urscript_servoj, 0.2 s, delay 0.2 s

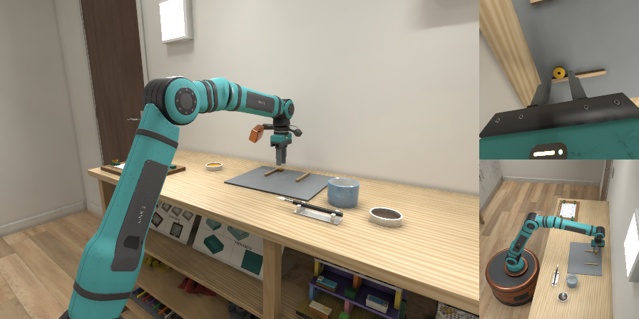R joints -13 23 77 0 80 -96, 861 187 894, -1 -1 -100, -95 -32 1, 34. Base. Camera 36 -621 1180, 58 78 -23, 80 -60 -2
servoj([-0.2303, 0.3964, 1.3451, -0.0043, 1.4014, -1.6704])
rq_move(177)
set_base([0.000, 0.000, 0.0000])

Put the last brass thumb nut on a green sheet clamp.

servoj([-0.2305, 0.4019, 1.3777, -0.0047, 1.3634, -1.6686])
set_base([0.000, 0.000, 0.0003])
